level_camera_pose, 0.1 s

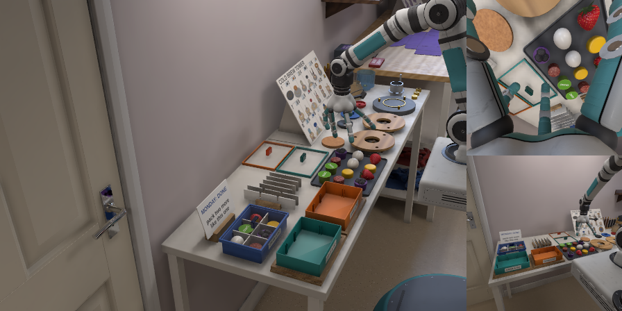R 350 862 1786, 1 100 0, -46 0 -89, 157, tips 0 -119 127, 112 -37 129, 68 94 130, -12 22 155, -55 -18 147. Base. Camera 988, -3 47 88, 100 6 0
R588715696501600500454500411157t500500500i500500500m500500500r500500500l500500500 B500500500

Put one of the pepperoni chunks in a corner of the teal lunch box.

R587719691508599494447499415157m501501499l499500500
